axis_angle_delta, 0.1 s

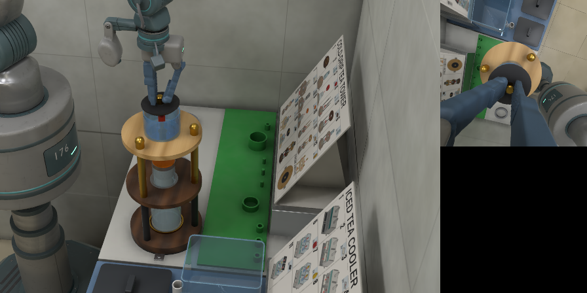R 489 -54 410, 0 0 -100, -96 -29 0, 14. Base. Camera 1070 -1076 1213, -30 72 -63, 92 40 2

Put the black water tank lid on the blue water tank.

position: 0.0 0.1 -0.3; rotation: -0.28 0.96 0.00 1.5; gripper: 0.8
base: 0.0 0.0 0.0
